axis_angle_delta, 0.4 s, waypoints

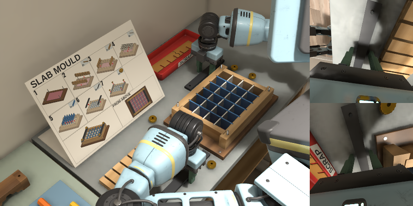R 658 -161 13, 0 -1 -100, -99 -14 0, 44. L 373 227 12, -1 -1 -100, 99 14 -1, 44. Base. Camera -92 717 971, 55 -46 -70, -66 -75 -2

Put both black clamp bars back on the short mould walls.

right position: -0.1 0.1 0.0; rotation: 0.21 -0.95 0.22 0.1; gripper: 0.4
left position: 0.0 0.0 0.0; rotation: -0.38 -0.90 -0.21 0.1; gripper: 0.4
base: 0.0 0.0 0.0
